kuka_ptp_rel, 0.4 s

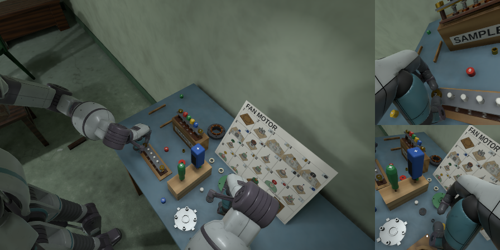R joints 22 43 0 109 69 -98 -12, 534 -360 201, -30 7 -95, 77 61 -20, 8, tips 24 38 133, 26 78 136, 9 54 92. L joints 32 34 -65 126 -1 -113 100, 444 92 48, 0 0 -100, -79 -62 -1, 4, tips 24 -40 133, 27 -75 135, 9 -54 88. Torso joints 564. Base. Camera 286 -554 999, 32 53 -79, 84 -55 -2

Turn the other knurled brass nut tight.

R: PTP_REL {A1 0.08, A2 -0.02, A3 -0.06, A4 -0.10, A5 -0.02, A6 0.00, A7 -0.03}
L: PTP_REL {A1 1.28, A2 3.93, A3 -2.17, A4 1.85, A5 0.99, A6 8.31, A7 -6.90}
L: GRIP(0.0)
L: SET_thumb({thumb_x -0.2, thumb_y -1.1, thumb_z 0.1})
L: SET_index({index_x 0.0, index_y 1.0, index_z 0.0})
L: SET_middle({middle_x 0.0, middle_y 0.0, middle_z -3.6})
